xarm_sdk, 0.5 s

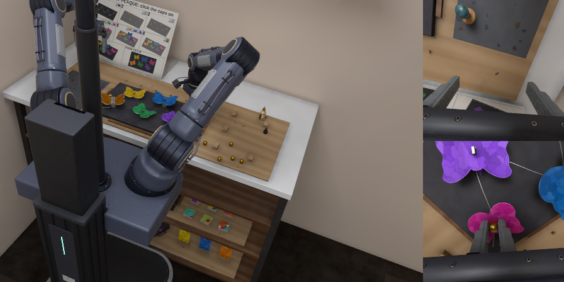R 474 -124 909, 0 1 -100, 58 81 0, 15. L 578 402 982, 0 0 -100, -18 98 0, 108. Base. Camera -795 -530 1905, 74 18 -65, 34 -93 13
right.set_servo_cartesian([474.3, -123.7, 909.1, 179.8, -0.3, 144.3])
right.set_gripper_position(116)
left.set_servo_cartesian([577.8, 401.6, 982.1, 179.9, -0.1, -169.8])
left.set_gripper_position(837)
base.move(0.0, 0.0, 0.0)

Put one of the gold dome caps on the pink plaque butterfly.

right.set_servo_cartesian([474.3, -123.7, 899.1, 179.7, -0.4, 144.3])
right.set_gripper_position(0)
left.set_servo_cartesian([577.8, 401.5, 982.1, 179.9, -0.1, -169.8])
